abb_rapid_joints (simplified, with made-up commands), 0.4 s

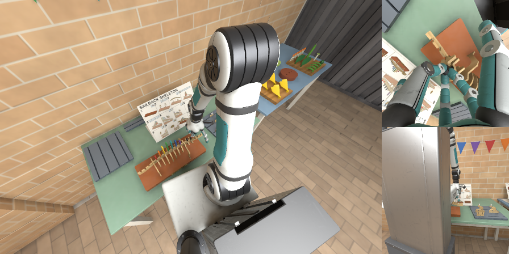R joints 9 15 139 2 24 -111, 406 -50 181, 3 1 -100, -19 98 0, 3, tips 0 -9 146, 89 -29 145, 6 8 147, -7 8 147, -90 -29 145. Torso joints 759. Base. Camera 6 157 913, 51 -23 -83, -41 -91 0
MoveAbsJ [8.9,14.6,139.1,1.9,24.5,-111.4], v10, fine, tool0;
g_MoveTo 3.2;
Set_thumb [0.0,-8.7,146.3];
Set_index [89.2,-29.2,145.5];
Set_middle [5.5,7.9,147.4];
Set_ring [-6.7,8.0,146.8];
Set_little [-89.8,-29.2,144.8];
Set_torso [758.7];
Set_base [0.0,0.0,0.0];

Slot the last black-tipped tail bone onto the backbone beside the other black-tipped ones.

MoveAbsJ [8.7,15.0,138.7,1.9,24.3,-111.1], v10, fine, tool0;
g_MoveTo 0.0;
Set_thumb [0.0,4.2,138.4];
Set_index [89.7,-29.1,144.7];
Set_middle [-4.5,-7.1,135.4];
Set_ring [-1.7,0.0,141.8];
Set_little [-89.5,-29.0,144.9];
